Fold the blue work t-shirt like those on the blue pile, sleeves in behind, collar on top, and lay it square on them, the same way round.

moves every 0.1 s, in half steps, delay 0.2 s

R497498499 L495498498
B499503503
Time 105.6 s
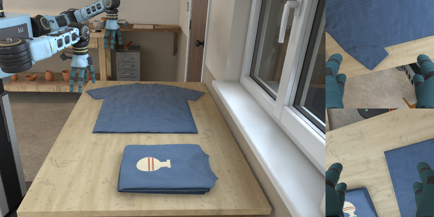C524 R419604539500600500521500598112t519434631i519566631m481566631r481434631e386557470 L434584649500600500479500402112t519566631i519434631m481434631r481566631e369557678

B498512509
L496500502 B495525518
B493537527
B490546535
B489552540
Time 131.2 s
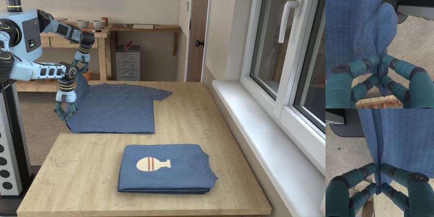C524 R394647548489599499599511504002t519489629i519507628m481508628r481489629e363570487 L379630664468594512409473470000t519509629i519493628m481492629r481508629e358585722

R526498502498500517500r500536474 L577490503493536504500e551458481
R526502502499500519500 L579502507489534506500e547460478
R526504502499500519500m500467476 L581518506485534510500e543464479
R526506502499500519500 L582528507485534510500e543468474
R525510500499500519500 L579534507485534510500e543476470
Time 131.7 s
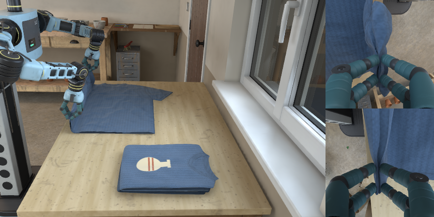C524 R400646549478598498597522504002t519489629i519507628m481508628r481489630e369572491 L395625665470594519405471495000t519509629i519493628m481492629r481508629e370576718

R523512501499500519500 L576538506484532509500e541490463
R519512501499500519500 L569540505484530509500
R515512503498500517500 L562540505486528508500
R513512502499500514500 L553542505489524509500
R512512500500498512500 L546542504492518507500
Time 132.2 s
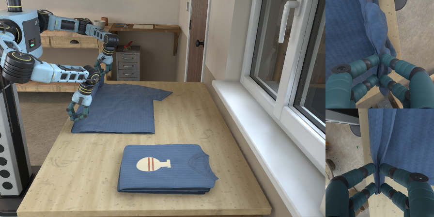C524 R406648549463593498593537504002t519489629i519506628m481507628r481489630e376574496 L413632666466593516410463523000t519509629i519493628m481492629r481508629e378572711

R512512500499500510500 L540542503494514506500
R510512501500500509500 L538542502494514506500
R507512501499500510500 L533540502494514506500
R505512502500500509500 L529540502496512505500
R504512500499500507500 L524538503496510505500
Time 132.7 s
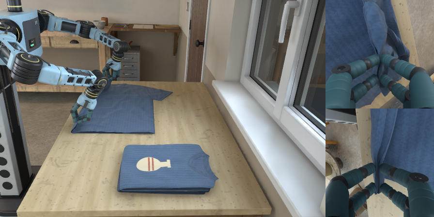C524 R408651549454589498589546503002t519488629i519506628m481507628r481488630e380577501 L424640667462591515417459537000t519509629i519493628m481492629r481508629e384576703

R504512500499500507500 L522536502495510503500
R503510501499498507500 L517532502495510503500
R503510501 L514528501496508502500
R500506500500500504500 L508520502
Rm500468477
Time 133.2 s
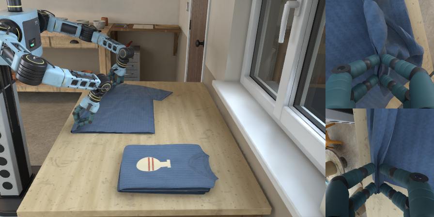C524 R410654549449586498586551503002t519488629i519506627m481507628r481488630e383579504 L429648667459590515422457545000t519509629i519493628m481492629r481508629e387579696

L498502501500502500500
hold
hold
hold
hold
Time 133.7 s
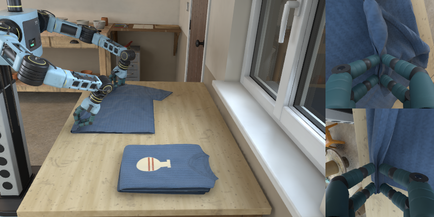C524 R410654549447585498585553503002t519488629i519506627m481507628r481488630e383579505 L431651667459590515423457548000t519509629i519494628m481492629r481508629e388580693

R498500501 L500504500
R498502501499498498500 L502508499499500498500
L502514499501500497500
R500502500501500497500 L502514499
R501502502501500497500 L500514500501500497500
L502512499500500496500r500467476
R501502502500500496500 L502510499t499478487i500531478m500533477r500468477
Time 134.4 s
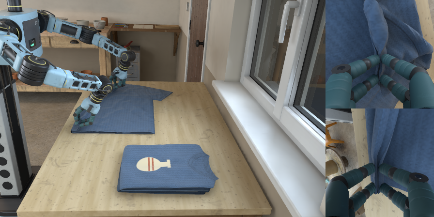C524 R410655549448585497585552504002t519488629i519506627m481507628r481488630e383580505 L431653667460590515423457547000t519509629i519493628m481492629r481508629e388581692

Rt500523487i500470479m500469478r500536475 L503508501500502496500t499480489i500528481m500530480r500471480
Rt500522488i500472481m500471480r500534477 L503506501t499484492i500523486m500524486r500476486
R500500500501500497500t499521489i500473482m500472481r500533478 L502502499498500496500t499486493i500520488m500522488r500479488
R501500502500500496500t499516493i500480489m500479488r500526485 L502500499498500496500t499490496i500514493m500516492r500485492
R503498501t500504499i500497499m500497499r500509496 L502498499498500496500t499501500i500500499m500502499r500499499
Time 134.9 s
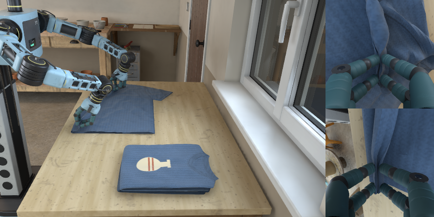C524 R411655549450586498586550504002t519488629i519506627m481507628r481488630e383580505 L432655667462591515422459548000t519509629i519493628m481492629r481508629e388582692

R503498501500500496500t500495501i500510503m500509503r500496500 L502498499500500496500t499508502i500490503m500492502r500509502
R504498500t500491501i500515503m500514503r500491501 L504498498500500496500t500510502i500487503m500489502r500512502
R504498500500500496500t500491501i500515502m500515502r500490501 L504498498498500496500t500510501i500487502m500487502r500513502
R505498502t500493501i500510501m500510501r500492501 L504498498498500496500m500492501r500508501
R505498502500500496500r500495500 L504498498498500496500t500505500i500494500m500494500r500506500
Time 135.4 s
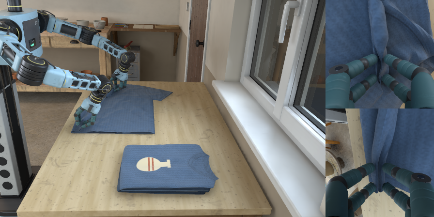C524 R412655549452588498588548503014t519483630i519514630m481514630r481485630e383579505 L433655666464592515421462548013t518516631i519486630m481486630r481514630e388581692

R505498502t500495500i500504500m500505500r500494500 L503498496497500495500t500506500i500494500m500494500r500506500
R507498501500500496500m500503500r500496500 L504498495i500495500
R507498501t500495500i500505500m500505500r500495500 L504498495497500495500t500505500i500494500m500494500r500506500
R509498500500500496500r500496500 L507498496r500504500
R510498501502500495500t500497500i500504500m500504500r500496500 L507498496499500494500t500503500i500496500m500496500r500503500
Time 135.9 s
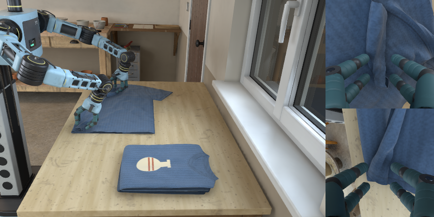C524 R413655549454589498589546503035t519474631i519525631m481526631r481475631e383579505 L435655666467593513420465549034t519526631i519475631m481475631r481525631e388581693

R515498503501498490500m500502500 L511498494498500492500m500498500r500502500
R520498503502498487500t500498500i500502500m500502500r500498500 L516498491496500489500t500502500i500498500m500498500r500502500
R527498503501500486500 L521498488495500487500
R534498504500500484500t500498500i500502500m500502500r500498500 L526498485495500487500t500502500i500498500m500498500r500502500
R539498504500500484500 L530498484495500487500
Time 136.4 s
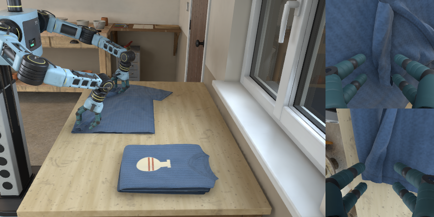C524 R417655549459591498591541504044t519470631i519530631m481530631r481470631e383579505 L437655664471595512419469549043t519530631i519470631m481470631r481530631e388581693

R540498503500500484500t500498500i500502500m500502500r500498500e512492509 L530498484497500486500t500502500i500498500m500498500r500502500e510492485
R538498502500500484500t500499500 L528498485497500486500
R533498502500500484500t500499500i500502500m500502500r500498500 L523496487497500486500i500498500r500502500
R523498501502500483500 L518494490495498487500t500501500m500499500
R518494499502500483500i500501500r500499500 L511494494495496487500
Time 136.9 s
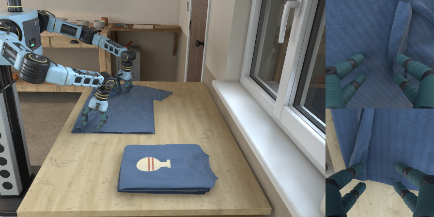C524 R425655550469595498595531504048t519468631i519532631m481532631r481468631e385578506 L443655661480598509416478550048t519532631i519468631m481468631r481532631e389580691

R511486499501500481500 L508488498495494487500
R508478498500500479500 L504478500495492487500
R504468500500500479500 L503468501495490487500
R504458500503500480500 L503458501495488487500
R502450499503500480500 L501452502496488489500
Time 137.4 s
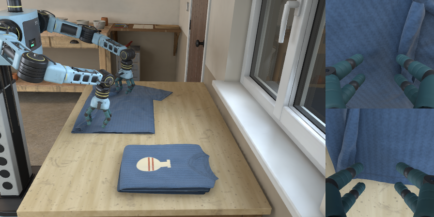C524 R429654550481598499598519504049t519467631i519533631m481533631r481467631e383576504 L447653659489599505413488548050t519533631i519467631m481468631r481533631e388579694

R502444499501500481500 L501448502496488489500
R499442498501500481500 L499444503496490489500
R499444498500500484500 L500446504497490490500
R497460499 L497462504
L498478501
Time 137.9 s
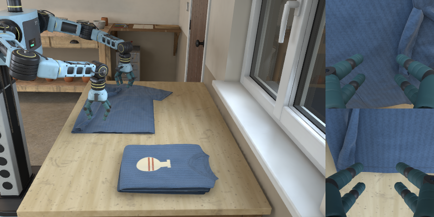C524 R431645549494600499600506504049t519467631i519533631m481533631r481467631e379572498 L448645659497600502409496542050t519533631i519467631m481468631r481533631e386576700

L498492501
hold
hold
L498498501499500498500
hold
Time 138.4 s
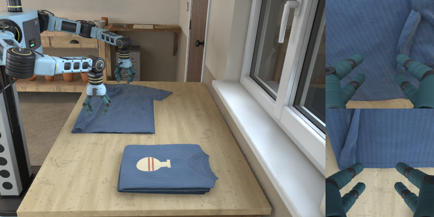C524 R431639549500600499600500504049t519467631i519533631m481533631r481467631e377570496 L448639660500600500408500538050t519533631i519467631m481468631r481533631e385575702

hold
hold
R481502511 L485504502500502500500
R463504520 L471506505500506500500
R449508528 L461508508500508500500
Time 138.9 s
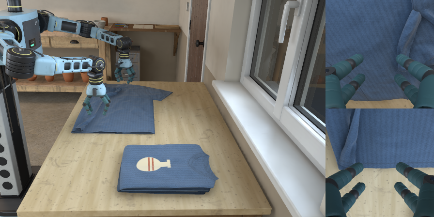C524 R431639549500600499600501504049t519467631i519533631m481533631r481467631e377570496 L448639660500600500408500538050t519533631i519467631m481468631r481533631e384575703

R446510530502500499500 L459510509500508500500
R449512528e496500497 L461512508498508501500
R453514526 L463514507499506503500
R456516524 L467516507501508502500
R458518523 L469518506500508500500
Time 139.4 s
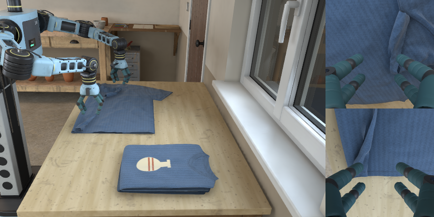C524 R421641555500600500600500504049t519467631i519533631m481533631r481467631e376571495 L441641661500600500410501543050t519533631i519467631m481468631r481533631e381575707

R461518521 L471518505500508500500
R467518518 L472518504500508500500
R474520515 L477520504500508500500
R479522512 L481522503500508500500
R484524509 L488526502e498502501
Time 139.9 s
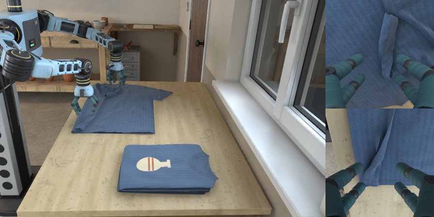C524 R414645560500600500600500505049t519467631i519533631m481533631r481467631e376572495 L435645662500600500412500548050t519533631i519467631m481468631r481533631e377576711

R489526506 L490528503
R493532504 L492532502500502500500
R494538501 L494538501
R494540501 L494542501
R496540500 L496540500
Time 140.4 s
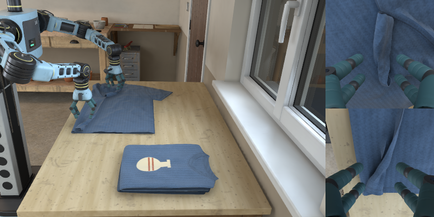C524 R411651561500600500600500505049t519467631i519533631m481533631r481467631e376575496 L433651663500600500414500551050t519533631i519467631m481468631r481533631e376577712

R496536500 L494536501
R498528501 L496528502
R500518500 L498518501
R502508499 L500508500
R506502499 L504502495
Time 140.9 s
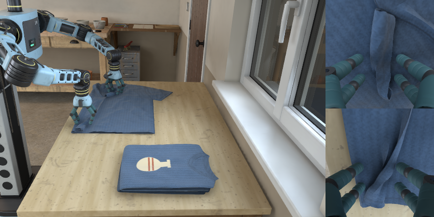C524 R411658561500600500600500505049t519467631i519533631m481533631r481467631e376578498 L432659663500600500414500551050t519533631i519467631m481468631r481533631e376581710

R511500496 L508500493
R518500495 L513500491
R522500495 L517500489
R527500494 L520498487
R530500492 L522498486
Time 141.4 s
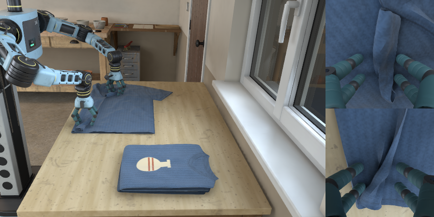C524 R413659561500600500600500504049t519467631i519533631m481533631r481467631e377578498 L434659662500600500414500551050t519533631i519467631m481467631r481533631e377581709

R532498492 L524498485
R534498491 L525500484
R536500491 L527498483
R538500490 L529498482
R538500490e513496511 L529498482
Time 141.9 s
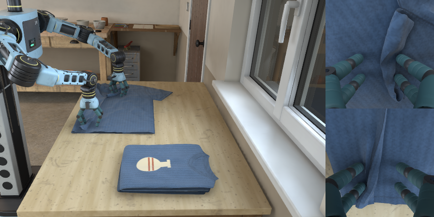C524 R420659559500600500600500505049t519467631i519533631m481533631r481467631e378578500 L439660659500600500414500551050t519533631i519467631m481467631r481533631e380582704

R538498490e514496513 L529500482
R535498490e514494513 L527498483
R534498491 L528498485
R532500492 L525498486
R530500492 L523500487
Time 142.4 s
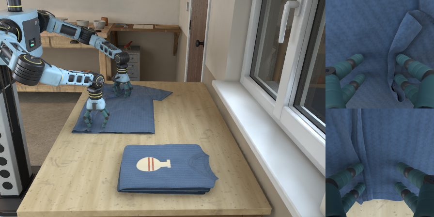C524 R428659557500600500600500504049t519467631i519533631m481533631r481467631e381578502 L445660655500600500414500551050t519533631i519467631m481468631r481533631e384583698

R527498492 L521500488
R523498492 L518498492
R519498494 L514498492
R515496494 L511496494
R511490496 L509490495500498500500
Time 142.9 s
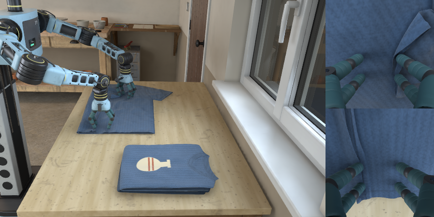C524 R434660555500600500600500505049t519467631i519533631m481533631r481467631e383578504 L450660653500600500414500551050t519533631i519467631m481467631r481533631e387583692

R509480495 L508480498500496500500
R506466494 L506466499500494500500
R504454495 L504454500500494500500
R503446496 L503446501500494500500
R501446497499500498500 L501446502500494500500
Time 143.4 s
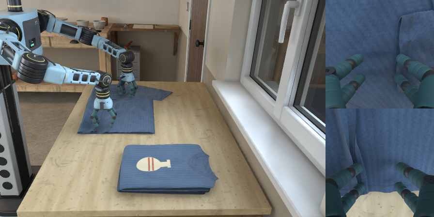C524 R437656554500600500600500505049t519467631i519533631m481533631r481467631e383577504 L453656652500600500413500549050t519533631i519467631m481468631r481533631e388582690

R501460497 L499460503
R499478498
hold
hold
hold
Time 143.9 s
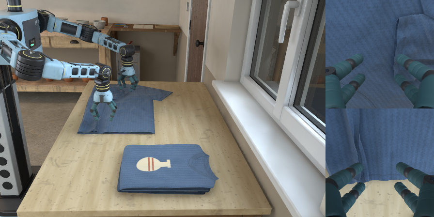C524 R437648553501600500600499504049t519467631i519533631m481533631r481467631e383574502 L453648652500600500411500547050t519533631i519467631m481467631r481533631e389579692

L497498499
hold
R494498501t500503500i500496500m500496500r500504500 L491496505500498500500t500499500i500501500r500499500
R488498500t500507499i500490499m500489499r500511499 L481494515500496500500e492492523
R481498499t500504499i500494499m500494499r500506499 L467492527499492498500t500497500i500505500m500505500r500495500
R477498499t500499500i500501500m500501500r500499500 L458490535499490498500t500491498i500515497m500515497r500485497
R474498498t500500501i500502501m500502501r500498501 L450488541500488500500t500496499i500506499m500507499r500494499
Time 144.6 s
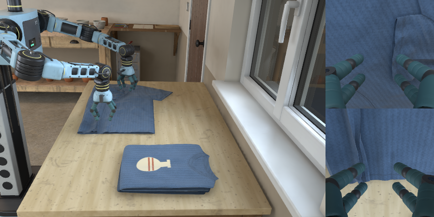C524 R437648553501600500600499504040t519471631i519527631m481527631r481473631e382574502 L452647653500600500411500545048t519532631i519468631m481468631r481533631e389578693

R470498499501502502500 L445490544500486500500t500487497i500518495m500518495r500482495
R470500499t500503499i500495499m500495499r500505499 L440490549501484502500t500501502i500496502m500496502r500504502
R467500498t500512497i500481495m500480495r500520495e488492486 L438492553499482503500t500503502i500494502m500493502r500506502
R464500497t500504499i500495499m500494499r500506499 L433494557499482503500t500504502i500493503m500492503r500507503
R462498498t500513497i500483495m500483495r500517495 L430496559498482501500m500497501
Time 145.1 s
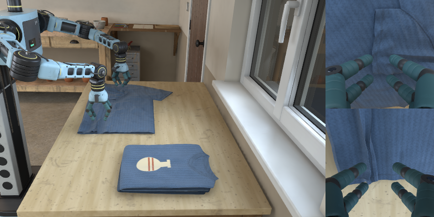C524 R431648553500600500600500504036t519473631i519526631m481526631r481475631e380574499 L441645662501600500407501537028t519524630i519479630m481480630r481521630e381577706

R461500496t500499501i500502501m500502501r500498501 L427496563500480500500t500497499i500504499m500505499r500496499
R457502496t500497502i500506503m500507503r500493503 L426498564500480500500t500490498i500515496m500515496r500485496
R456506495t500496502i500507503m500508503r500492503 L422500570501480502500t500496499i500506498m500506498r500494498
R454510496i500504502 L418502575501480502500t500489497i500517495m500516495r500483495
R459514495t500502499i500497499m500497499r500503499 L416506579501480502500t500502501i500495502m500496502r500504502
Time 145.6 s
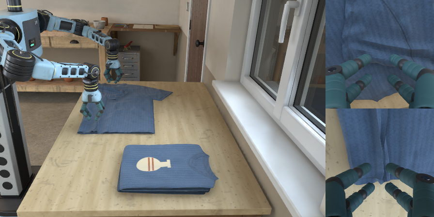C524 R424648552500600500600500504024t519479631i519519630m481518630r481482630e376572496 L427645675501600500403501523022t519520630i519482629m481482629r481518629e369575719

R464516497t500508498i500487496m500486496r500514496 L414510580501480502500
R473518497t500502500i500495499m500495499r500505499 L418514575500480500500t500504502i500492503m500492503r500508503
R483520498t500509497i500486495m500486495r500514495 L428518567498480501500
R490522499t500498501i500506502m500506502r500494502 L440520554498482501500t500498499i500503499m500503499r500497499
R493526499 L456522540501482502500t500493498i500512496m500512496r500488496
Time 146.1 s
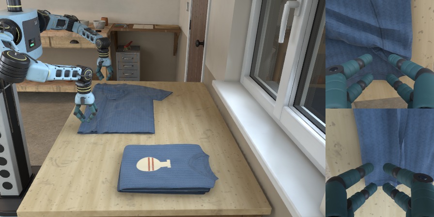C524 R416651552500600500600500504013t519483630i519513629m481512629r481488629e372573493 L411647691501600500400501509024t519521631i519480631m481481631r481519631e350570730

R495528498 L471528525501486502500t500498499i500504499m500504499r500496499
R495528498t500498501 L483538514501488502500t500493498i500511496m500511496r500489496
R497526499t500500501i500501501 L489548509t500502501i500495502m500495502r500505502
R497526499 L493554504500494500500t500503502
R497520499 L496546502t500504502r500508503
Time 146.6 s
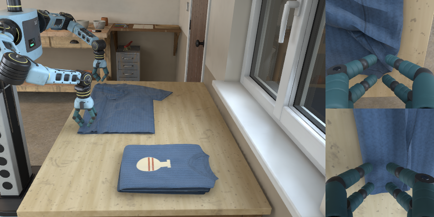C524 R415657552500600500600500504020t519482631i519518631m481517631r481483631e372575494 L403653698500600500400500498008t519514629i519490628m481490628r481510628e342567733

L497528499
hold
hold
hold
R500500500
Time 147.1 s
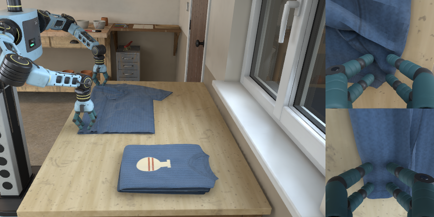C524 R415660552500600500600500504020t519482631i519518631m481518631r481482631e373576494 L403660699500600500400500496019t519518631i519483631m481483631r481518631e343570732

hold
L499502498
R497502499
hold
hold
L498500501
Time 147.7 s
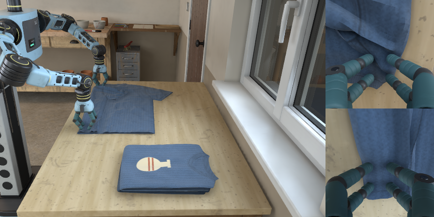C524 R415660552500600500600500504020t519482631i519518631m481518631r481482631e373577494 L403660699500600500400500496019t519518631i519483631m481483631r481518631e343570732

R495500498 L495500503
R490500499 L491500505
R484502500 L489500506
R482502501 L489502509
R482500501 L489502509r500502500
R484500500 L489500509
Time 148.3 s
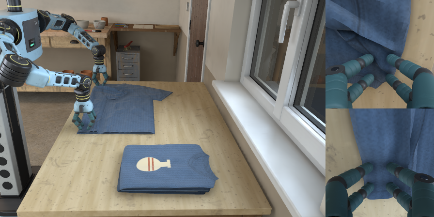C524 R414660552500600500600500504019t519482631i519518631m481518631r481482631e372577494 L402660699500600500400500496019t519518631i519482631m481483631r481518631e343570732

R484502500 L490500508
R484502500 L490500508r500501501
R482502501 L490502508r500501501
R482500501 L488500507
R482502501 L488500507r500499500
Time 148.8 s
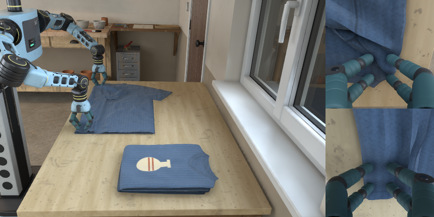C524 R411661552500600500600500504019t519482631i519518631m481518631r481482631e371577493 L400661701500600500400500496019t519518631i519482631m481483631r481519631e341569733

R484502500r500499501 L488500507
hold
R492500498t500499500m500500501 Lt500501501
L498500501
Rt500499499
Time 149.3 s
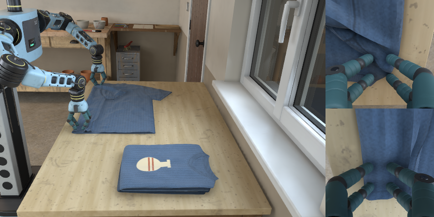C524 R408661552500600500600500504019t519482631i519518631m481518631r481482631e370576492 L399661703500600500400500496019t519517631i519482631m481483631r481519631e339568733

hold
hold
R499482498i500501499r500498500 L500484500t500502500m500499500
R498462496t500498500i500502499m500502499r500496500 L500466500502498499500t500503500i500498500m500498500r500501499
R496442493t500498501i500502500 L503446501t500504500r500501500
R493430488500498500500t500497501i500503501m500504500r500497500 L506434499t500503500i500496501m500496501r500503500
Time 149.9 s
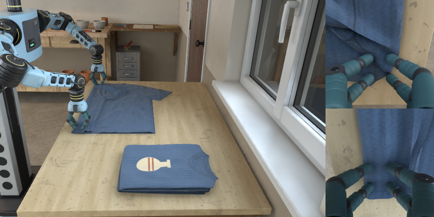C524 R408660552500600500600500504020t519482630i519518631m481518632r481482631e369576492 L398661703500600500400500496019t519518631i519482631m481483631r481518631e339568733

R486426475 L514426497i500497500m500497500r500503500
R481424462t500497500i500504500m500504500r500497500 L524424494t500503500i500496500m500496500r500504500
R472430449 L535426492t500502500m500497500r500503500
R467436440t500497500i500503500m500503500r500497500 L541430491t500503500i500497500m500497500r500503500
R464448440i500502500 L543440490
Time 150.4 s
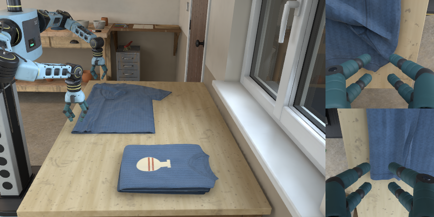C524 R406646549500600500600500505027t519478631i519522631m481522631r481478631e364570488 L401648703501600500400501495028t519523631i519478631m481478631r481522631e337564734

R469458444m500501500 L539452492r500502500
R478474460 L527470494m500499500
hold
L504494500
R497500499
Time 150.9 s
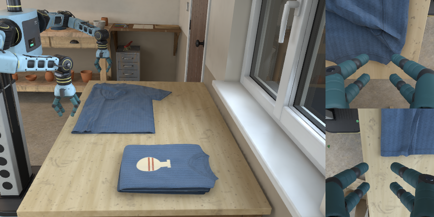C524 R400636537500600500600500505033t519475631i519525631m481525631r481475631e350563481 L409636701500600500400500495034t519525631i519475631m481475631r481525631e341564733

hold
hold
R488500486
R477502474t500499500i500501500m500501500r500499500 L497500499
R464504460499500498500
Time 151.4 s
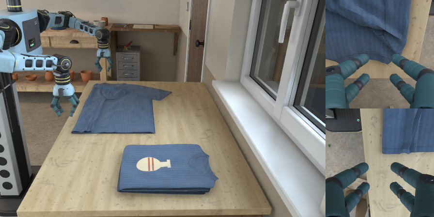C524 R399636536500600500600500505033t519475631i519525631m481525631r481475631e349563481 L410635701500600500400500495034t519525631i519475631m481475631r481525631e342565733

R456508453t500498500i500502500m500502500r500498500
R450512447501502497500
R447516445501502497500t500498500i500502500m500502500r500498500
R444522444
R440526446498500496500t500498500i500503500m500502500r500498500e422472504
